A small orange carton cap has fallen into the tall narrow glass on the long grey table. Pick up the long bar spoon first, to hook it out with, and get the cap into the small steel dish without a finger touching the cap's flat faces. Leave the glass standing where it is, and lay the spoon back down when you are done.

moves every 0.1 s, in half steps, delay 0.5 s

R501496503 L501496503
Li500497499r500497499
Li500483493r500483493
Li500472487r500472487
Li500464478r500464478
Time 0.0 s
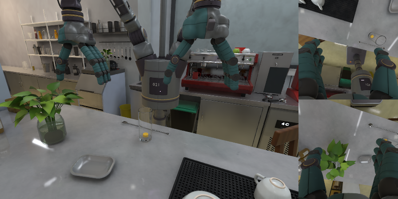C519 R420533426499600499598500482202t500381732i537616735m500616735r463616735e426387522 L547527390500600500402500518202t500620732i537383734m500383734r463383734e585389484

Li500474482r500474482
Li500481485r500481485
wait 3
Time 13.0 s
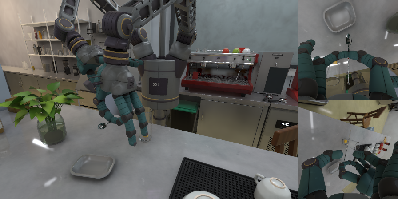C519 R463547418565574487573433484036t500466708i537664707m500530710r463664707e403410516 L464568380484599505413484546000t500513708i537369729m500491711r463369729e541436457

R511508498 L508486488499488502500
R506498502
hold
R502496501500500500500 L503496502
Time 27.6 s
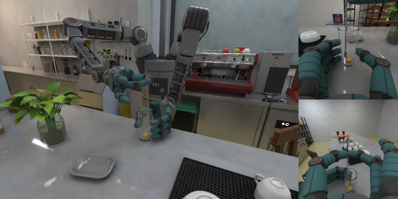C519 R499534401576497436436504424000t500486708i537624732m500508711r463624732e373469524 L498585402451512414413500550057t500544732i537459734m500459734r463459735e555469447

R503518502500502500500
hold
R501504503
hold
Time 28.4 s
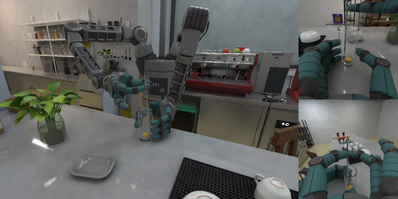C519 R498540401576494435436506424000t500486708i537624732m500508711r463624732e373476523 L498585402451512414413500550057t500544732i537459734m500459734r463459735e555469447

R533486508496498524500
R518494502497500519500
R504496501498500513500
R496498499500498507500
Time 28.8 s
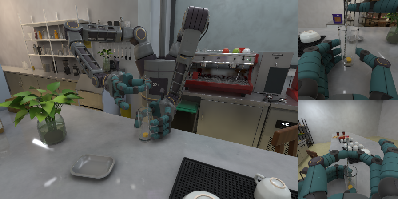C519 R500538401577497436436503423000t500486708i537624732m500508711r463624732e373473523 L498585402451512414413500550057t500544732i537459734m500459734r463459735e555469447

R499496502
hold
hold
R503496499499512502500
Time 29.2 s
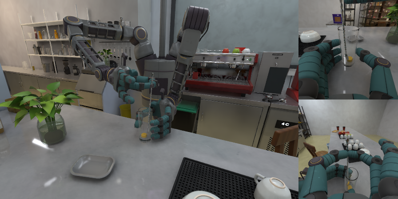C519 R504538402577506436437493423000t500486708i537624732m500508711r463624732e374467522 L498585402451512414413500550057t500544732i537459734m500459734r463459735e555469447

R505496496498522503500e480562527
R507498500499526504500
R507498500501526503500
R507492500499518504500e508488484
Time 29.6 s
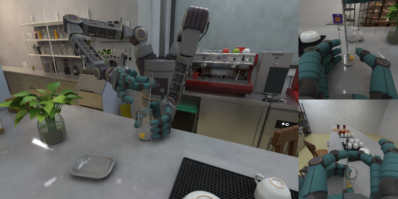C519 R503538402578507437438492422000t500486708i537624732m500508711r463624732e374465522 L498585402451512414413500550057t500544732i537459734m500459734r463459735e555469447

R510486499500508507500e510480485
R506480502e506470492
R505482503501498506500e508470491
R503482502500498507500e506472494
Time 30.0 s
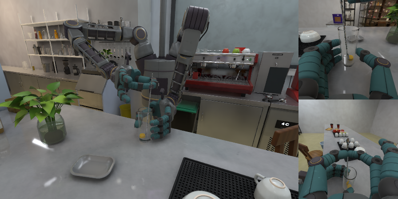C519 R504538400566507426426491433000t500486708i537624732m500508711r463624732e372472525 L498585402451512414413500550057t500544732i537459734m500459734r463459735e555469447

R502486501500500507500e506476494
R499488502500500507500e505476496
R499492502500500507500e506480494
R501494503500500507500e506484494
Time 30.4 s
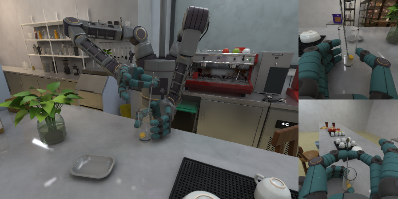C519 R504535400563509423424489436000t500486708i537624732m500508711r463625732e373467523 L498585402451512414413500550057t500544732i537459734m500459734r463459735e555468447

R505494503498500506500e509488489 L501496503
R505494503e509490489
R506490502
R509488501501500496500
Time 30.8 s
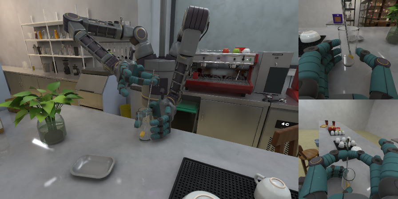C519 R504534400563513423425486436000t500486708i537624732m500508711r463625732e374461523 L498585402451512414413500549057t500544732i537459734m500459734r463459735e555469447

R511492502499500490500
R506510502500500488500
R501526503498500492500
R501532503e491562503
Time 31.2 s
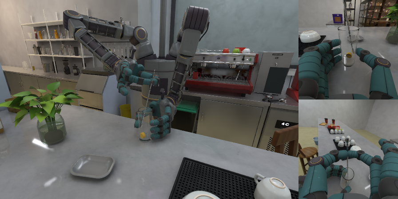C519 R504533400563514423425483436000t500486708i537624732m500508711r463625732e375458522 L498585402451512414413500550057t500544732i537459734m500459734r463459735e555469447

R501530503
R501518503500500500500
hold
hold
